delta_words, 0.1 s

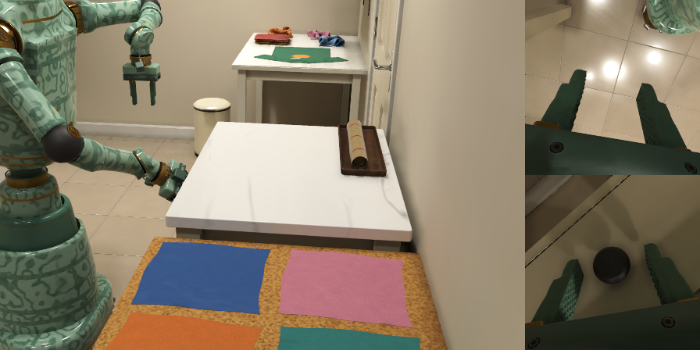R -175 741 1631, 80 55 25, 8 -51 86, 60. L -379 533 1898, 1 100 1, -100 1 9, 50. Base. Camera 1461, 1 38 92, 100 -2 0

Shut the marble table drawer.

R left 19 up 12 near 8 tipaway 0 open 5 L right 0 B500500500
